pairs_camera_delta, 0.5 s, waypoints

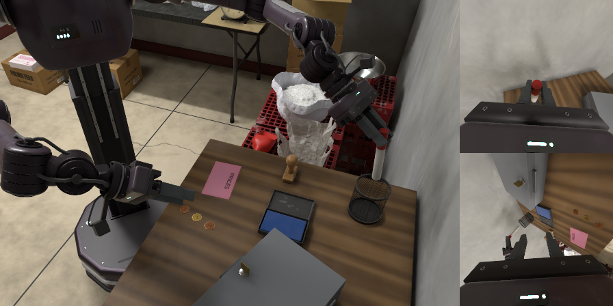R -94 88 772, 84 26 48, -54 25 80, 40. L 326 -33 823, 64 76 -5, -66 52 -54, 18. Camera 783, -1 -73 -68

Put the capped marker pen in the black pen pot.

R: position x=+0 y=+0 z=+0 | L: position x=-2 y=+44 z=+45 rotation rx=-1.7 ry=+1.1 rz=-1.2 grip=-18
